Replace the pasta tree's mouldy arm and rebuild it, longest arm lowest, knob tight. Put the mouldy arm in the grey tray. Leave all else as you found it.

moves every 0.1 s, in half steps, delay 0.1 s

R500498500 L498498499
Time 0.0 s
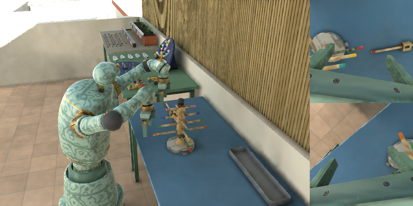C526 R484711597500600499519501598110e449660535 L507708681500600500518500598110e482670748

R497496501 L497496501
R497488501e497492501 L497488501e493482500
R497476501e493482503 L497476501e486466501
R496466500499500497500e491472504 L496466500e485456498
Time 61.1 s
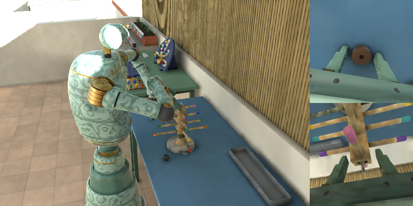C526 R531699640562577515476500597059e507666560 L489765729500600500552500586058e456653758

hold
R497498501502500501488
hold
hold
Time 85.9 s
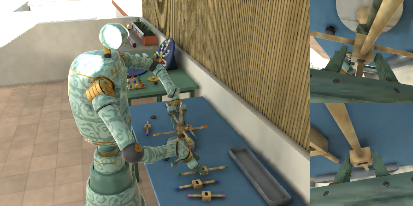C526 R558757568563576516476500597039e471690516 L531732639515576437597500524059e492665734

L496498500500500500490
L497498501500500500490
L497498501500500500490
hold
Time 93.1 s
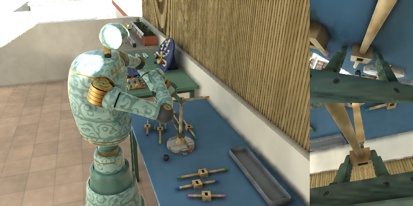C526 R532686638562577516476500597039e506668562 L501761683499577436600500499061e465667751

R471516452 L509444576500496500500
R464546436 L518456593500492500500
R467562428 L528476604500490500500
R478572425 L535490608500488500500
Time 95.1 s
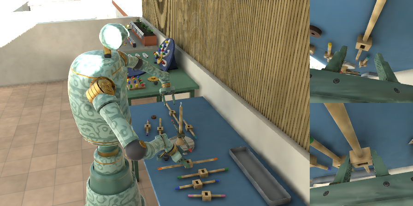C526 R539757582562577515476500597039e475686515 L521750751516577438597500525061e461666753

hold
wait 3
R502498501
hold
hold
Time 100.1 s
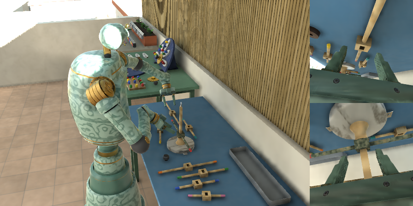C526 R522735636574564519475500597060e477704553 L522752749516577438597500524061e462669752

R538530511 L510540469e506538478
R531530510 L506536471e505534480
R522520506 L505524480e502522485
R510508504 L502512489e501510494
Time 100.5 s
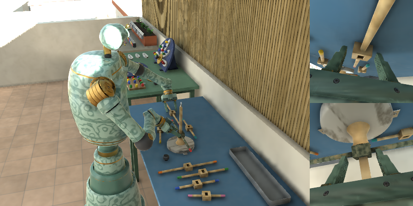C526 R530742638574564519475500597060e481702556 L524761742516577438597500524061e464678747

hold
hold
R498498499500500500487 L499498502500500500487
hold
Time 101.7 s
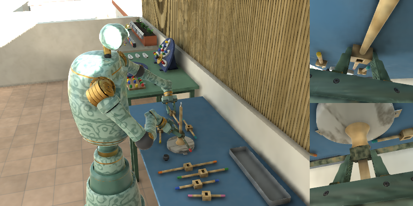C526 R531743639574564519476500597039e481701557 L525763741516577438597500525040e464679746

hold
hold
R499484497 L500486500
R499454497e507492497 L499462497e473480521
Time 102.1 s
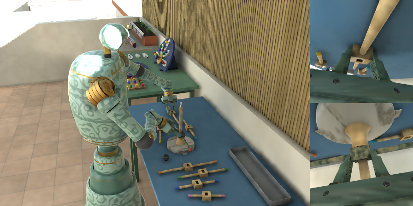C526 R531743639574564519475500597039e481701557 L525763741516577438597500525040e464679746

R501422498e511488497 L502438489e460468531
R501400498e512490503 L505422473e459454536
R501390498e511492509 L509420451
R503388499e510492518 L511428436
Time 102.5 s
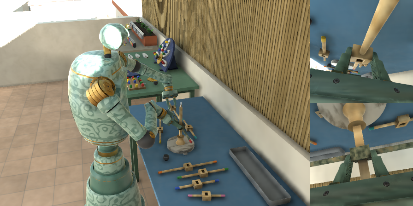C526 R531725639574564519475500597039e483700557 L525749737516577438597500525040e457672752

R503388499e511492528 L511436429
R500386500e510492537 L512438423498500499500
R500386500e508492547 L512438423
R502384501e505492557 L513438421
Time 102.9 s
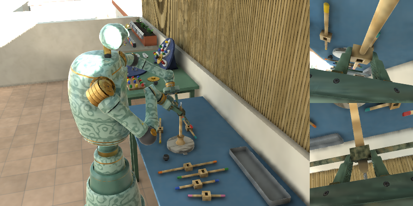C526 R531702639574565519476500597039e485698562 L527735722516577438597500525040e453662757

R504396498 L513440421
R508414495499500497500 L512440423
R521446480 L511440425
R544476459 L512440423
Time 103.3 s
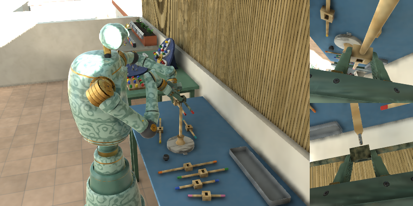C526 R532682638574564519476500597039e486696575 L530722705516577438597500525040e454658758

R565498439e537476424 L513440421
R579510429502502501500e534472406 L513440421
R583518426 L512440423
R580524427 L512438423
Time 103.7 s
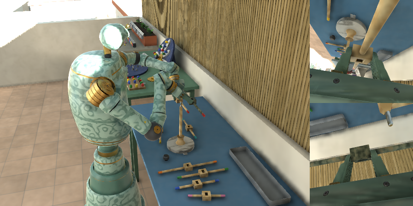C526 R547681625574564518477499597039e492692562 L532709688516577438597500525040e459659756

R577528428500500500500 L512440423
R579530429 L512440423
R579530429500502500500 L512442423
R580532427 L510440422
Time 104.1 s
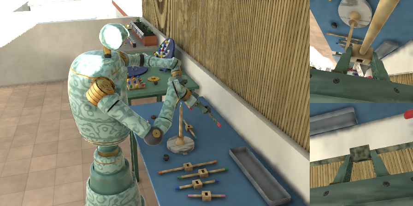C526 R565687609574564518477500597039e493688545 L535696671516577438597500524040e468662752

R580532427 L509442421
R580532427500500500500 L504448418
R579532429 L496460415
R579530429500502500500 L484478415
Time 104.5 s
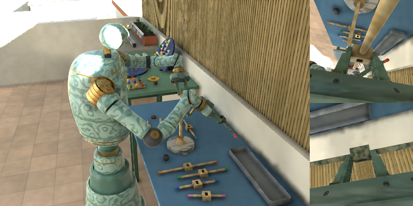C526 R583694593575564517477500597039e492684537 L536685654516577438597500524040e482663744

R579532429e512474488 L478492425
R579532429 L476504443
R578530431 L483508466
R578530431500502500500 L491502488
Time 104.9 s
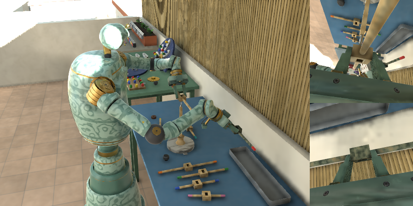C526 R600700577575564517478500598039e495679535 L532684640516577438597500524040e490664736

R571526438
R554520454
R531514472500500500500
hold
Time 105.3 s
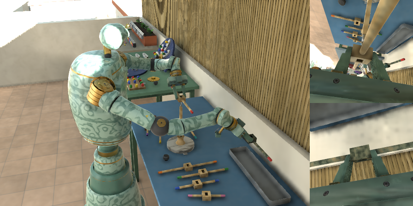C526 R614705565575564516479500598039e501672540 L531684639516577438597500524040e491665735

R500502500
hold
hold
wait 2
R498500503
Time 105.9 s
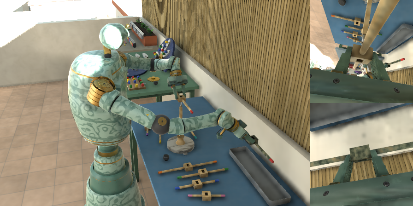C526 R615706564575564516479500598039e502670542 L531684639516577438597500524040e491665735

hold
hold
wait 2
R498502499
R498510499e498518499 Le506504501
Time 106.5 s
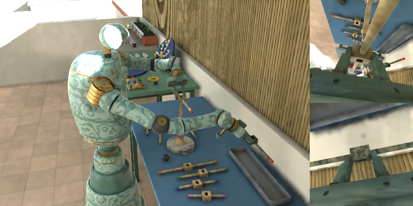C526 R614706564575564516479500598039e502671542 L531684639516577438597500524040e491665735

R500516500e500530500 L498498499e509508501
R500520500e501534498 Le511510502
R499522502e501536498 L500496500e512510500
R498528499e500542496 Le513512501
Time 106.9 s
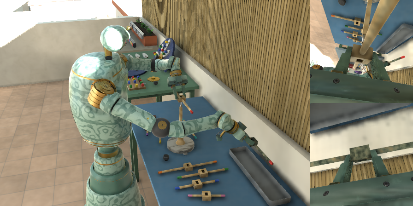C526 R615710564575564516479500598039e502676542 L531684639516577438597500524040e492666735

R500532500e502546497 L498496499e516514501
R500536500e501550494 Le518516502
R499536502e501554494 L500496500e519516500
R498538499e501554494 Le518516502
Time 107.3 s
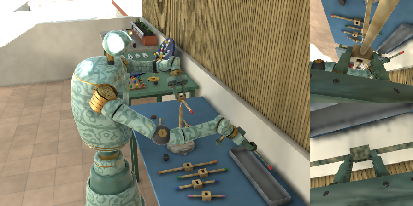C526 R614717564575565516479500598039e502686541 L531684639516577438597500524040e496669735

R498542499e503554495 Le519514500
R500540500e503554495 L498496499e519514500
R499542502e503556495 Le519516500
R500542500e503556495 Le519516500
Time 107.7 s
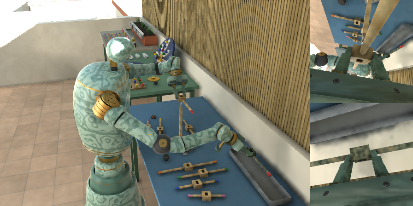C526 R614727564575565516479500598039e503697540 L531684639516577438597500524040e500673735

R500542500e503556495 Le520516498
R500540500e503556495 Le520516498
R498534499e504554493 Le520514498
R497532501e504554493 L498498499498500499500e520514498
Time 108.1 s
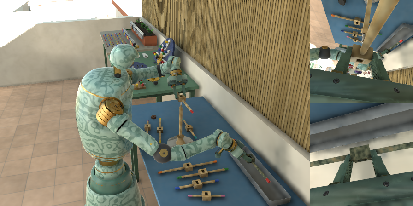C526 R615736564575564516479500598039e503710539 L531684639516577438597500524040e504676735

R497530501e505554491 Le520516498
R500526500e506548494 Le518514497
R500520500e505540496 L498500499e517510496
R499514502e503530499 L498500499e511508497
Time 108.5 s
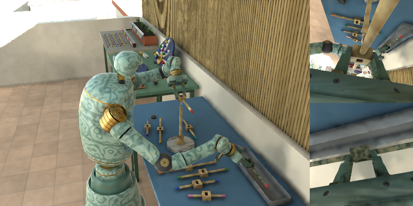C526 R614743564575565516479500598039e504721537 L531684639516577438597499524040e509679734

R497512501e500522500 Le508506498
R497508501e500516500
Re499510502
hold
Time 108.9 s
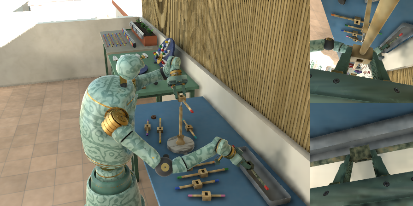C526 R614746564575564516479500598039e505726537 L531684639516577438597500524040e510681734

hold
hold
hold
R522506502 L499522502
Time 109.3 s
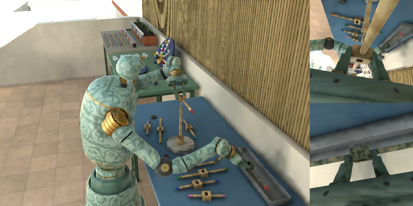C526 R614746564575564516479500598039e505727537 L531684639516577438597500524040e511681734

R545514499 L497546505
R557522500 L499562506501500503500
R557528500501500498500 L499568502
R538538500 L498578499
